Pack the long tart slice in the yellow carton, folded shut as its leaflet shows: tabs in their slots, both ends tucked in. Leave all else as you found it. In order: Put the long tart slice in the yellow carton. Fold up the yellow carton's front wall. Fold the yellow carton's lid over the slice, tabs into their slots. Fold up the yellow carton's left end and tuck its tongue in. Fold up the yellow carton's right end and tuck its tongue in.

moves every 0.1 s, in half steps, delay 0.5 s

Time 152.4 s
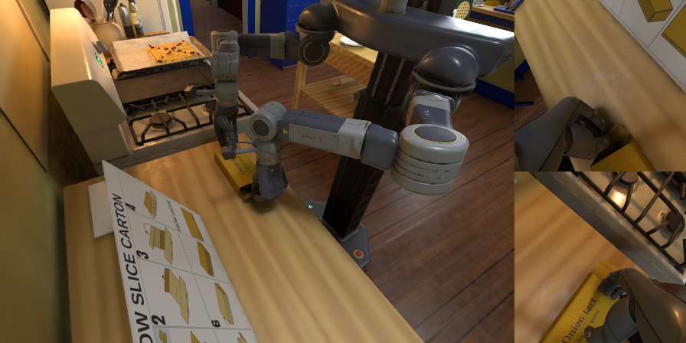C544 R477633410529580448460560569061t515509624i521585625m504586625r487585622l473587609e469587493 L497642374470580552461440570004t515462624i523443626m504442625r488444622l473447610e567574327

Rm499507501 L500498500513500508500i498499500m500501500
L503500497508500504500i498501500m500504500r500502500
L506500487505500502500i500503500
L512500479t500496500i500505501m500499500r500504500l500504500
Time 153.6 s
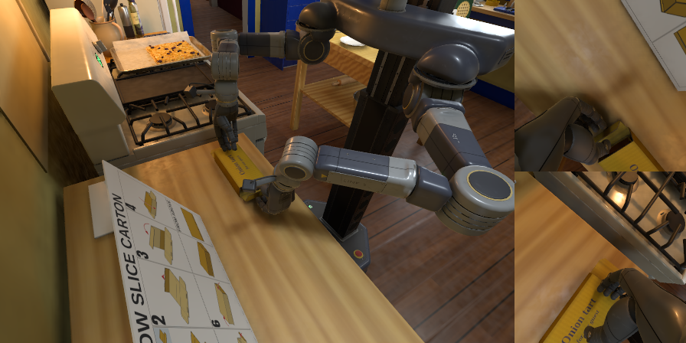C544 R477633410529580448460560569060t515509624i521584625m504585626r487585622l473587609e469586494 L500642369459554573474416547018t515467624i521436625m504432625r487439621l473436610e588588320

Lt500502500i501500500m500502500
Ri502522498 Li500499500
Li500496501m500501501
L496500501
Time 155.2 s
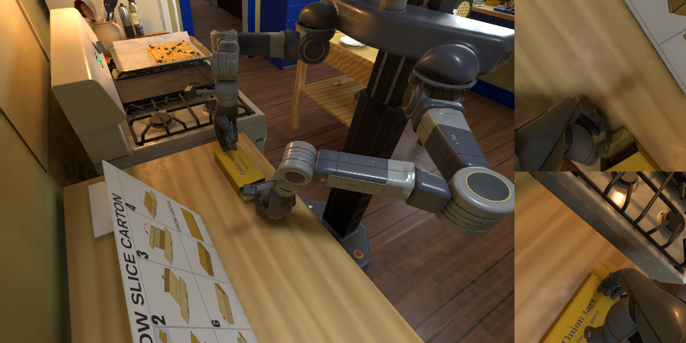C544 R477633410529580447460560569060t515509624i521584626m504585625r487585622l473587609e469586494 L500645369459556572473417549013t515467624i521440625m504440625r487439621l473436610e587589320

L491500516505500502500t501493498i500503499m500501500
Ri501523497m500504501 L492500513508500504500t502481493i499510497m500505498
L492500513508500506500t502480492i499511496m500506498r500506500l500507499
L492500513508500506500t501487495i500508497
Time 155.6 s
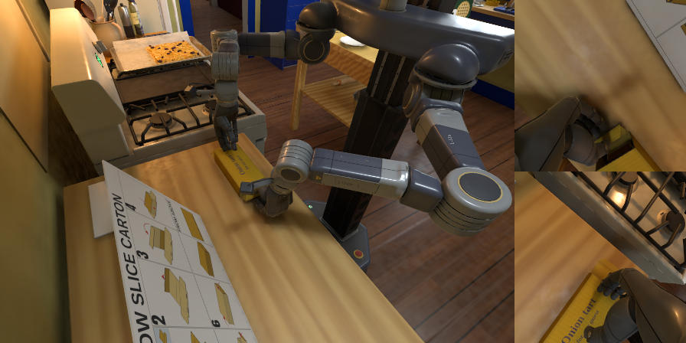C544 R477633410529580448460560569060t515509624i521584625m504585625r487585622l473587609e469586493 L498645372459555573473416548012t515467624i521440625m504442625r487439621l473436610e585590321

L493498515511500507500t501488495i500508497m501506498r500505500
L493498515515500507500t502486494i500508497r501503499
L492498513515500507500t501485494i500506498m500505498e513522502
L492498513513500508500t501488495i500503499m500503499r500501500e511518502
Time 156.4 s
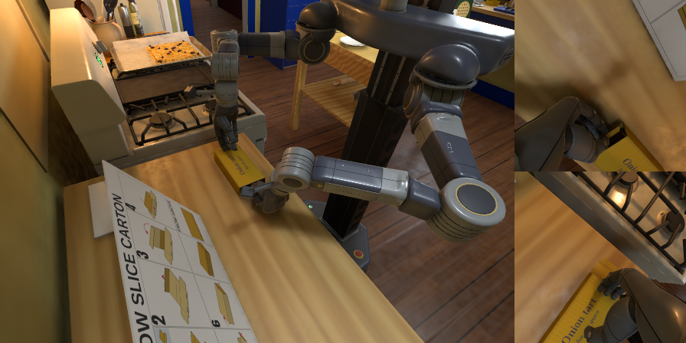C544 R477633410529580448460560569061t515509624i521584625m504585625r487585622l473587609e469586493 L496644376455541579480409536002t516462623i521447623m504444624r488447621l472445609e587597321

Ri500522498m500503502 Lt500507501i500495500m500497500r500495500l500495500
Lm500497500
Rm501503502 Li500498500
Ri501523497m501503501 L498500505i500499500m500498500
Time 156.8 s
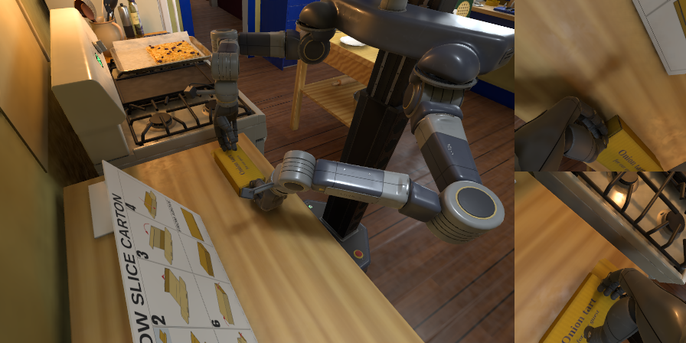C544 R477633410529580448460560569061t515509624i521584625m504585625r487585622l473587609e469586494 L495642378454536581483407532000t515460622i521446623m504443624r487446622l472445609e588598322

hold
Lm500498501
L499500503497500499500t500503500i500496500m501495501r500496500l500496500
Rm501503500 L499488503489500493500t500510500i500486501m501487501r501491500l500489501
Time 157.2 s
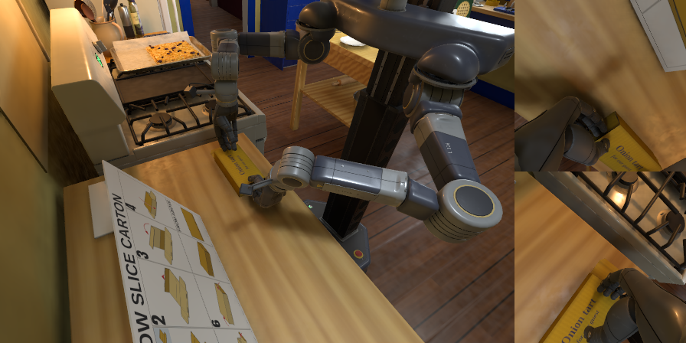C544 R477633410529580448460560569060t515509624i521583626m504585626r487585622l473587609e469586494 L494641379454536581483407532010t515466623i521442623m504440624r487441622l472441609e587597322

L500476500481500488500t500505501i500491502m500491502r500492500l500491500
L504468492476500485500t500512501i500488502m499490501r500490500l500486500
Ri501524496 L507462489471500483500t500506501i500497501m499498501r500493500l500493500
Rm500503500 L502450495468500481500t500511500i500492500m500494500r500489500l500490500e453414512
L497444503468500481500t500502500i500499500m500500499r500497500l500499500e448414520
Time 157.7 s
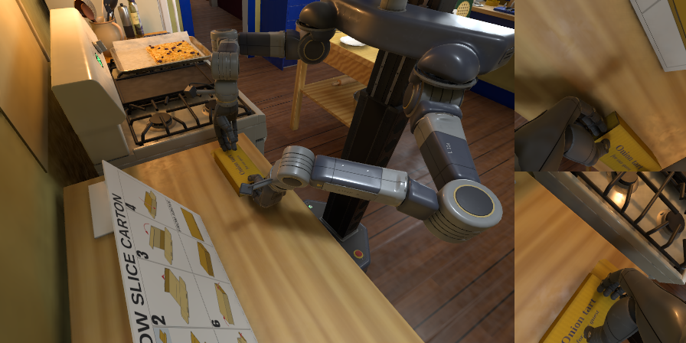C544 R477633410529580448460560569060t515509624i521583626m504584626r487585622l473587609e469586494 L494641379454538580482407533015t515468623i521439623m505437624r487439622l472438609e585595322

L493458511469500483500t500508500i500492500m500493500r500492500l501493500e439430531
L489476517471500483500e440446535
L492490513482500489500
Ri501525497 Lm500498500l500498500
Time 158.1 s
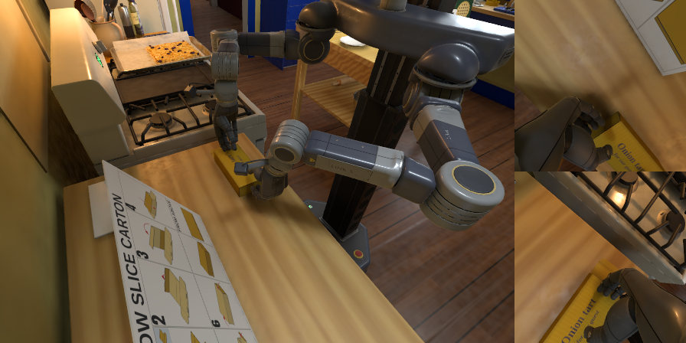C544 R477633410529580447460560569060t515509624i521584625m504584626r487585622l473587609e469586494 L496634377460559570472419551037t515479624i521427626m504426626r487428622l472425609e576579323

Lr500499500
L501500497500500500500
Ri501525496m499503501
Ri501525496 L497504503t500503500i500497500m500497500r500497500l500497500
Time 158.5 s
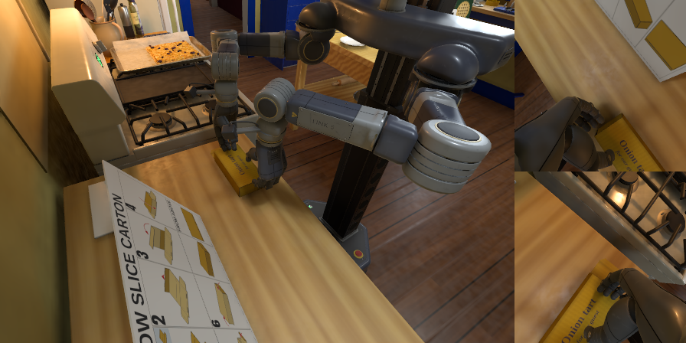C544 R477633410529580447460560569060t515509624i521583625m504584625r487585622l473587609e469587494 L494626379469577555462437568051t515486624i521420626m504420626r487420622l473417609e565567329

R503516501 L490526514497500499500
R504508501 L481550525494500496500t500503500
R503502501m500502500 L481542525
R501496504 L488520521
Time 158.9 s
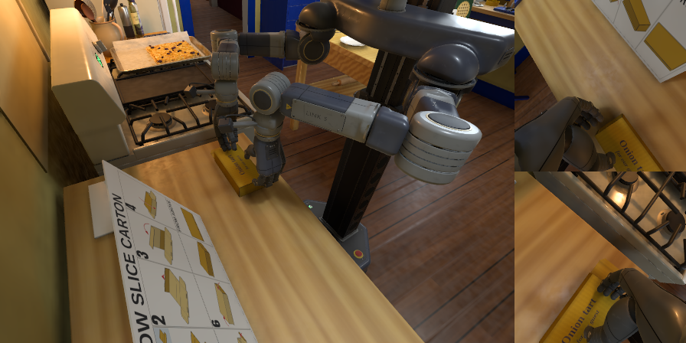C544 R477633410529580447460560569060t515509624i521584625m504585625r487585622l473587609e469586494 L495626379469578554462438568054t515487624i521419626m504419626r487418622l473416609e565567329

R499484504i501521496m500498499 L496504512
R500478506i501515497 L500500506
R496482512508500504500i500504499m500498500e497464497
R492492520518500511500i499484503e498442488
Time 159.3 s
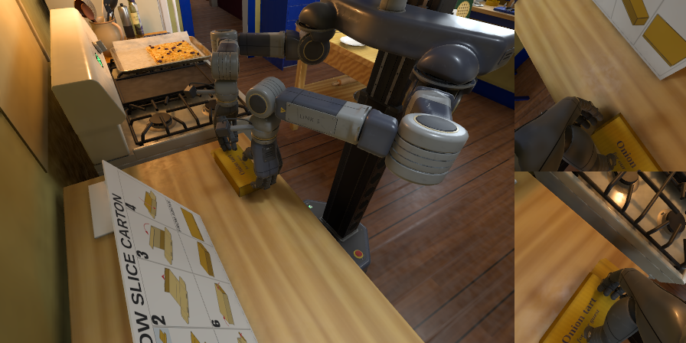C544 R477632410530580447460560569063t515509624i521587625m504587626r487585622l473587609e469586493 L492633382471580552461440570059t515490624i521416626m504416626r487416622l472413609e559570332

R491498524522502514500i499479503e501434485
R489498523522502514500i499482502e503438484
R493498515515500507500e502462489
R498498507505500502500
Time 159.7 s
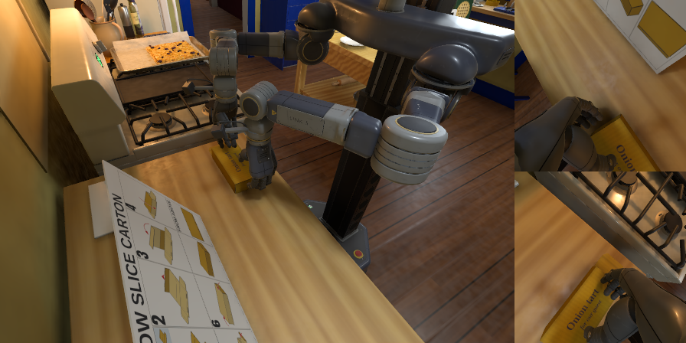C544 R476629410530580448461560569072t515509624i522607622m504585625r487585622l473587609e469582493 L490634384471580552461440570059t515490624i521416626m504416626r487416622l472413609e558571333

Ri500499500
Ri500499500 L503500501
hold
hold
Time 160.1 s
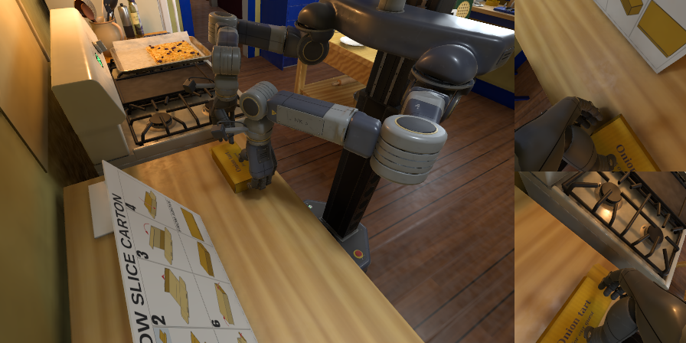C544 R473628416522589461456545578062t515509624i521586625m504585625r487585622l473587609e470570491 L491634384470580552461440570059t515490624i521416626m504416626r487416622l472413609e558570333

R504500499 L504500499
R504502501 L506500500
hold
hold
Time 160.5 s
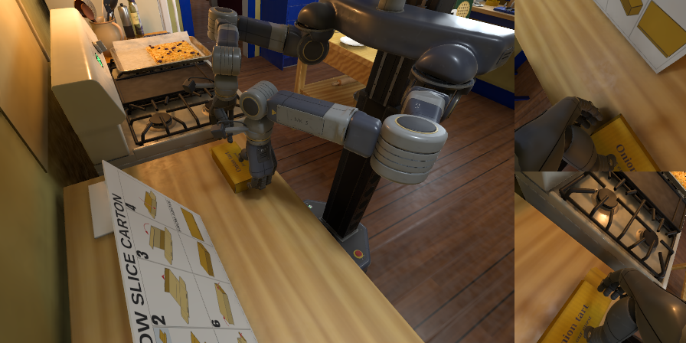C544 R473628416521590462456544578061t515509624i521585625m504585625r487585622l473587609e470570491 L491634384470580552461440570059t515490624i521416626m504416626r487416622l472413609e558571333

hold
Rt500499500i500502500m500497499
Rt500493501i498509501m500483492r500490499l500496500 L502498499
Rt500485500i496516500m501467476r501468484l503474497
Rt500482499i495517499m502464461r503456460l506455478
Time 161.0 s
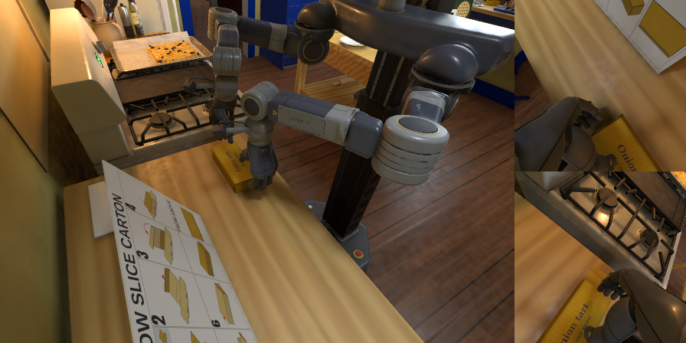C544 R474629416521590462456544578061t515509624i521584625m504585625r487585622l473587609e470570491 L491634384470580552461440570059t515490624i521416626m504416626r487416622l472413609e558571333

Rt500485498i496512498m502477459r503468452l506459458
Rm501491472r502486464l502479458
Rm500499489l500497474
Rm500500496r500500496l500501489
Rr500501496l501500495
hold
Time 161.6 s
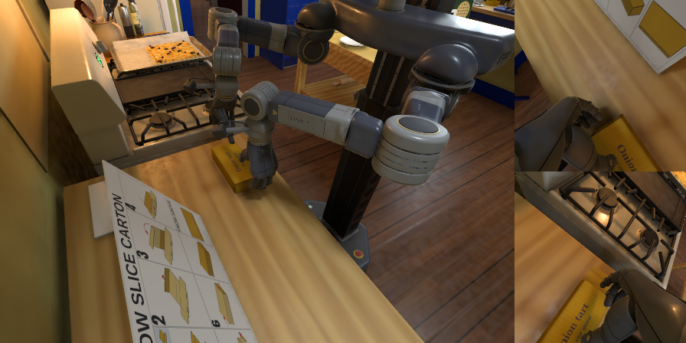C544 R474629416521590462456544578067t515493624i516602625m505548594r489545595l477550599e470570491 L491634384470580552461440570059t515490624i521416626m504416626r487416622l472413609e558571333

Rr500500498
Rt500503501i500499500r500500499l500500499
R501500504503500501500t500514501i500491501
R497502510506500504500t500516500i500488501e502482495
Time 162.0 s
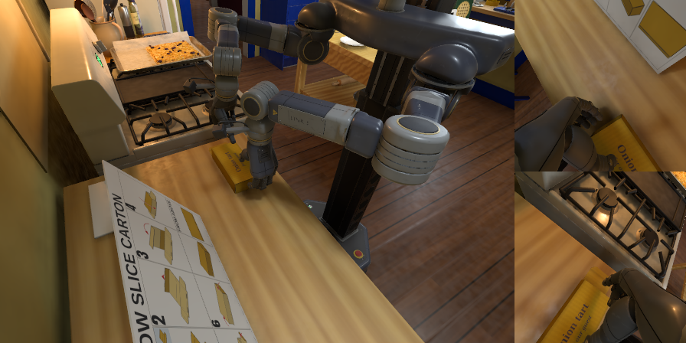C544 R474629416521590462456544578071t515488623i515604624m506544575r490540570l478539562e470570491 L491634384470580552461440570059t515490624i521416626m504416626r487416622l472413609e558571333

R494502515508500506500t500513498i500491499e504474494
R495502516508500504500t500509493i500496498e505476496
R495504516508500504500t501511486i500494489e503484497
R495502516508500506500t501511485i501489482e502488495
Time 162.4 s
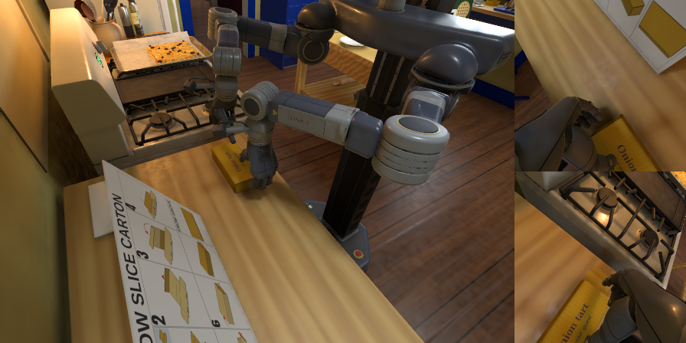C544 R473629416521590462456544578069t515489623i515601625m506544574r490540567l479539560e470570490 L491634384470580552461440570059t515490624i521416626m504416626r487416622l472413609e558571333

R497502516508500506500t501512489i501489484
R495504516508500506500t501511495i501490491
R495504516508500506500t500504499i500498498
R494502515508500504500t500505498i501492498m500499499r500500498l500500499
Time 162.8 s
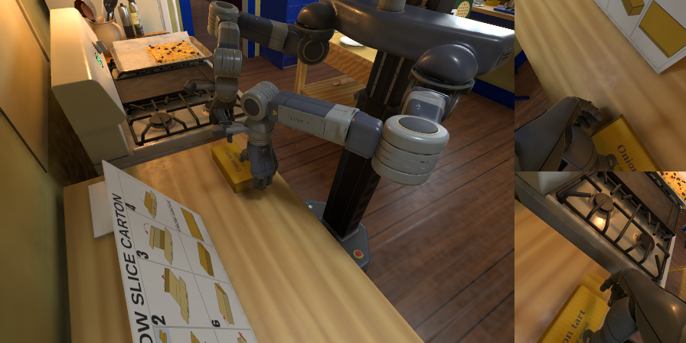C544 R472630419518593467455538581045t515507620i515589625m506544574r490540567l479539560e471565490 L491634384470580552461440570059t515490624i521416626m504416626r487416622l472413609e558571333

R494502515508500504500t500500499i501496500m500499500r500500499l501500500
R495504516510500505500t500501499i500495500
R495506516510500505500i500499501m500500501r500500501l500500501
R494506515508500506500t500501500i500497499
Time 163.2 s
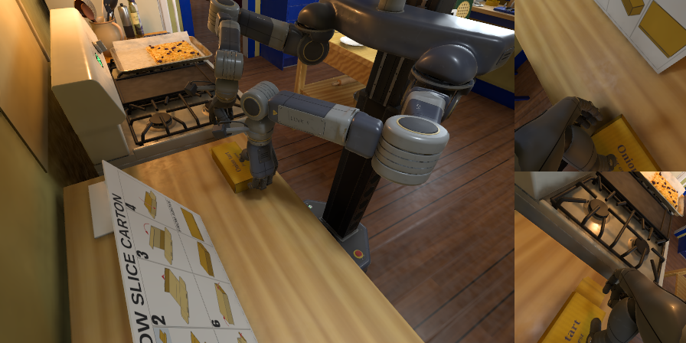C544 R470631423515595473453531583023t517521607i516575608m506544574r490540567l479539560e471563490 L491634384470580552461440570059t515490624i521416626m504416626r487416622l472413609e558571333

R495506516508500506500t501509498i502490496m500500498r500500498l500500498
R495506516508500506500t500500501i500499500m500501500r499500500l501500500
R497508516508500504500t500499501i499503501r500500501e501492496
R496510514506500504500t500497501i499503502m500500501r500500501l500500501e502486495
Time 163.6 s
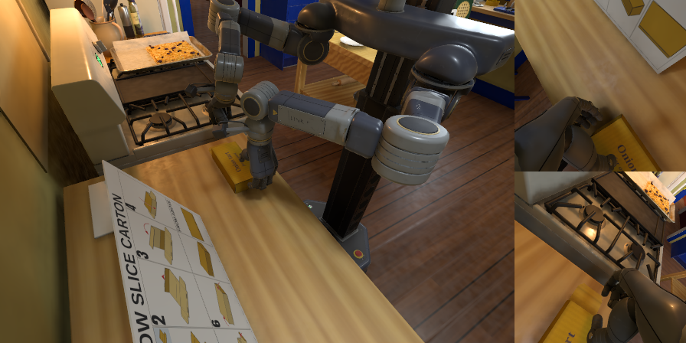C544 R469632427512597480452523585019t517523606i517570608m506543574r490540566l479539559e471563489 L491634384470580552461440570059t515490624i521416626m504416626r487416622l472413609e558571333

R498510511506500504500t501503500i501496501e502490493 L503500501
R499508509t501505500i501495500e501498496
R498508507503500501500i500495500
R498508507503500501500t500503500i500495500
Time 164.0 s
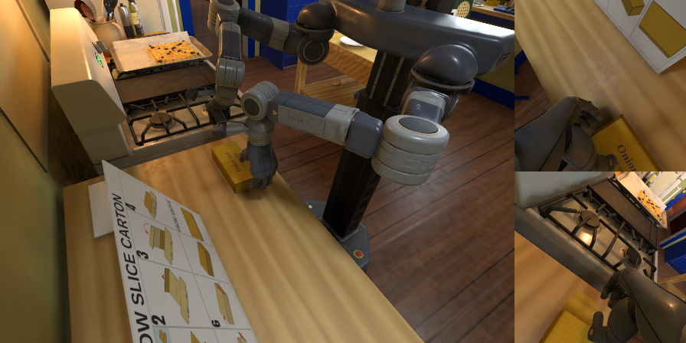C544 R467633430508599486452516586013t517527606i518565606m506543573r490540565l479539559e471562489 L491634384470580552461440570059t515490624i521416626m504416626r487416622l472413609e558571333

R501508504t500502500i500495500
R503508501t500502500i501495500
R501510502t500503500i501495500
R501510502t500504500
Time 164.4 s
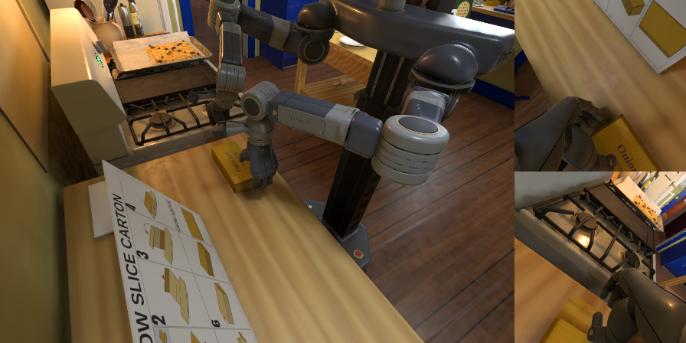C544 R466636433506599489451512586011t518528606i518564608m506543574r490540566l479539560e471561488 L491634384470580552461440570059t515490624i521416626m504416626r487416622l472413609e558571333

R503510501t500504500i500498500
R503510501t500504500
R503510501t500503500
R504510499497500499500t500500499i500498499
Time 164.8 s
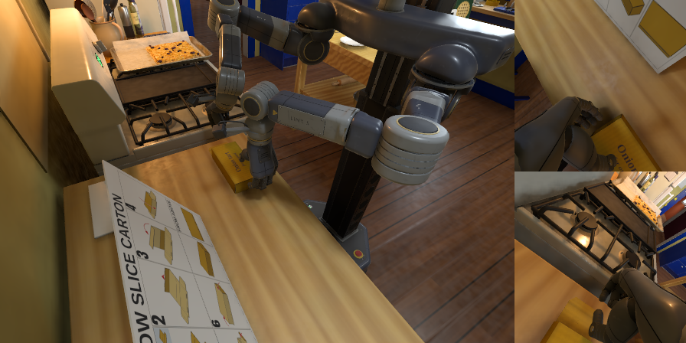C544 R465638434506599490451511587005t518531606i518559608m506543574r490540566l479539560e471562488 L491634384470580552461440570059t515490624i521416626m504416626r487416622l472413609e558571333

R504510499t500504497i501494497m500500498r500500498l500500498
R502508499t500501499i500498499m500501500r500500499l501500500
R502508499t501505498i501496498m500501498r500500498l500500498
R502510499498500501500t500500502i499503502m500500502r500500501l500500501
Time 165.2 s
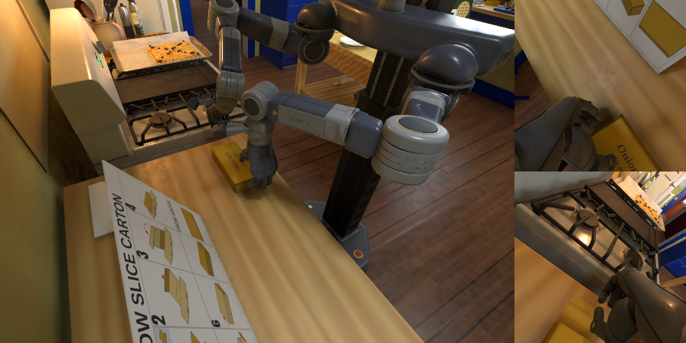C544 R465641434506599490451511587000t518536607i519556608m506543574r490540566l479539560e471563488 L491634384470580552461440570059t515490624i521416626m504416626r487416622l472413609e558571333

R503510501m500500502l500500501
R503510501i499503501m500500502
R503506501499500498500
R502502499
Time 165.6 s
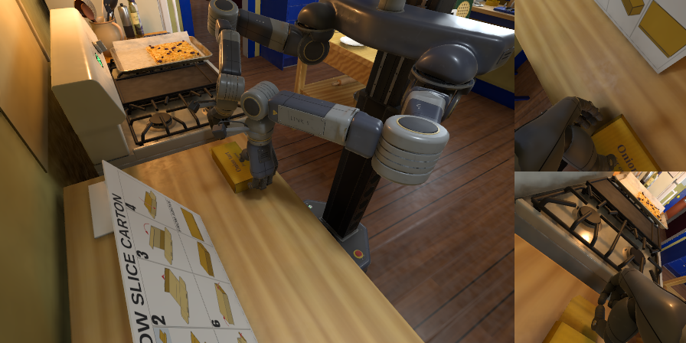C544 R465643434506599489451513586000t518538605i519553607m506543573r490540565l479539559e470565488 L491634384470580552461440570059t515490624i521416626m504416626r487416622l472413609e558571333

hold
hold
hold
hold
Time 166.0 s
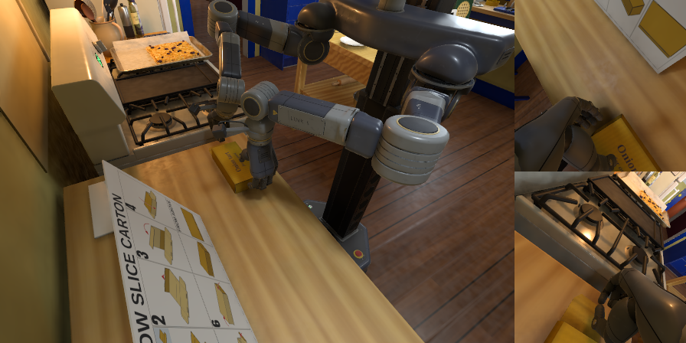C544 R465645433506599488451513586000t518538607i519556608m506543574r490540566l479539560e470566488 L491634384470580552461440570059t515490624i521416626m504416626r487416622l472413609e558571333

R503498501
hold
R501496502
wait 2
R501502502501500502500
R496510514506502504500 L496498506
R493520522508504506500e499506490 L489498512500502500500
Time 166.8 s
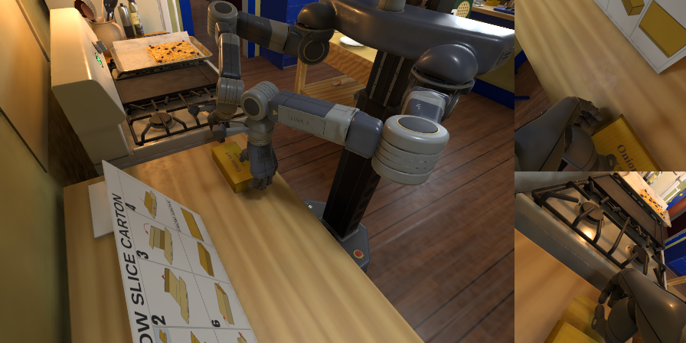C544 R465645433507599488451514586000t518538607i519556608m506544574r490540566l479539560e470566488 L491634384470580552461440570059t515490624i521416626m504416626r487416622l472413609e558571333

R493526515508504504500e497510486 L488500515500504500500
R499528504505502502500e496516482 L490500514500504500500
R504524499506500504500e497514478 L494500508
R505518496506500504500
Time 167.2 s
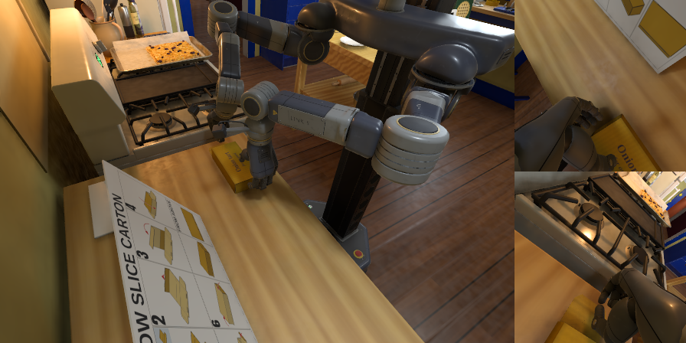C544 R465646434506599489451513587000t518538607i519556608m506544574r490540566l479539560e470567488 L491634384470580552461440570059t515490624i521416626m504416626r487416622l472413609e558571333

R508508493505500502500
R509506490t500498501 L502498499
R509504489497500497500
R508504487490500495500i500501501
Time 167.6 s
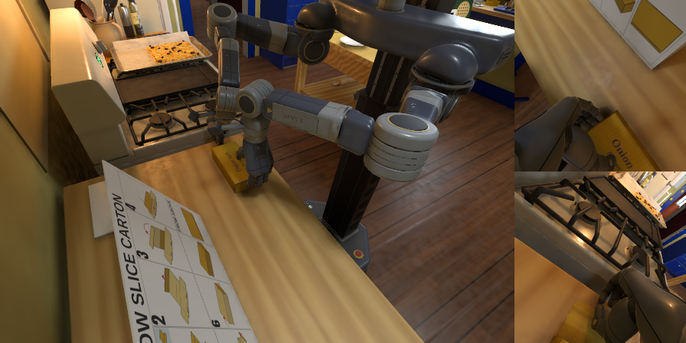C544 R464652437503600494453507588000t518538607i519556608m506544574r490540566l479539560e469569485 L488634387472580553462440571060t515490624i521416626m504416626r487416622l472413609e555571335

R508502491482500489500t500496502
R506498494471500483500
R507498496466500480500t500501500i500498500e507504570
R507498496466498482500t501506497i501495498m500500497r500501498l500501498e509508571 Lm500501499
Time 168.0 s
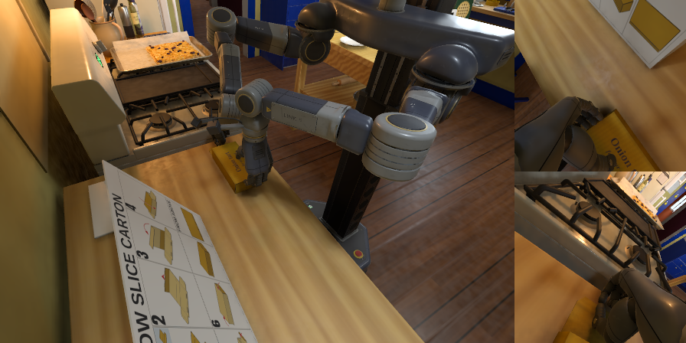C544 R464653435501600497453503588000t518540605i519556607m506544574r490540566l479539560e469570482 L488634387472580553462440571060t515490624i521416626m504416626r487416622l472413609e555571335

R507498496468498481500t501510495i502491496r500500497l501500497
R508498493469500483500t501509495i502491495m500500497r500500497l501500497
R509496489472500486500t500502499i500496498m500500497r500500497l501501497 Li500502500
R510496486476498487500t499494503i498502502m500500503r500500502l500500502 Li500503500m500503500
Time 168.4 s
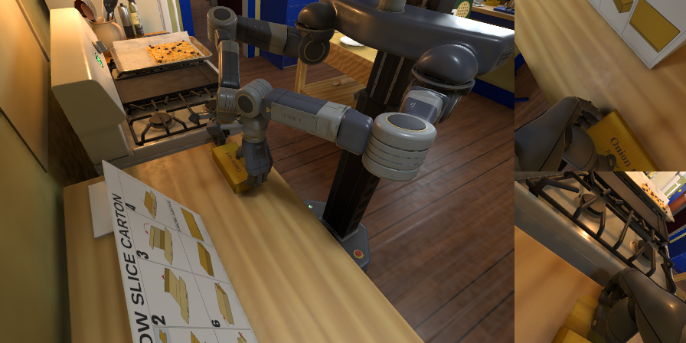C544 R465652434510598482455521587000t518536607i519558608m506544574r490540566l479539560e470570493 L488634387472580552462440571060t515490624i521415625m504415626r487416622l472413609e555571335

R511496483485498493500i498502503r500500502l500500502 Li499504500
R513496483m500500503r500501503l500499503 Li499505500m500504501
R515498482i500499503m500500501r500500502l500500502 Li500506500m500505501
R516500480i500497501
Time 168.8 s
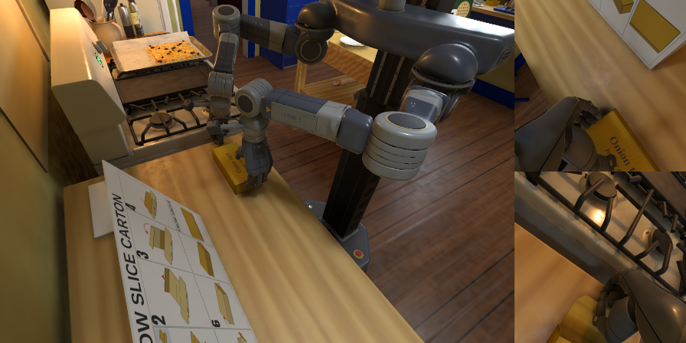C544 R466651433520590461458544580000t518544603i520555606m506544571r490540563l479539557e473574507 L488634387472581552462441571062t515491624i521413625m504414625r487416622l472413609e555571335

R516502480497498497500i500495500 Li500507500m500507500
R516500480i501492499
R513488487i501491498e499492490 Li500508500m501508500
R510470492i501489497 Lm501509500
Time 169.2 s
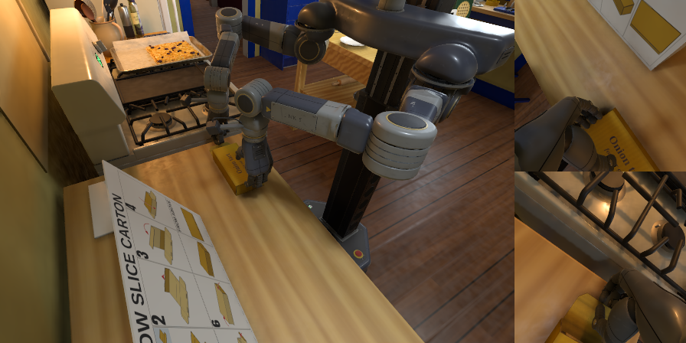C544 R466649431523586454460551576000t517538606i518560609m506544574r490541565l479539559e474575509 L488634386472581552462441571063t515491624i521413625m504413625r487416622l472413609e555571335

R508444493i502490497 Li500508500
R503428501i500498499 Li500501500m500501500
R503450501i500502500 Li500496500m499496500
Ri499503500 Li500495500
